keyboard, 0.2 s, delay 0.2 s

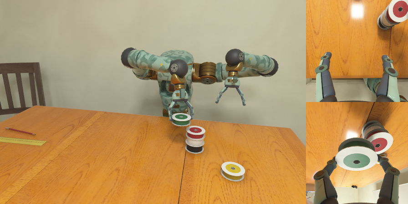R 99 314 696, 5 94 -34, 99 0 15, 62, tips 0 -37 97, 0 36 97. L 299 289 782, -9 94 -33, -96 1 27, 83, tips 0 50 96, 0 -50 97. Camera 1197, 0 34 94, 100 0 0

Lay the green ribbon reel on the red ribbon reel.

R> d23 f3 s1 x15
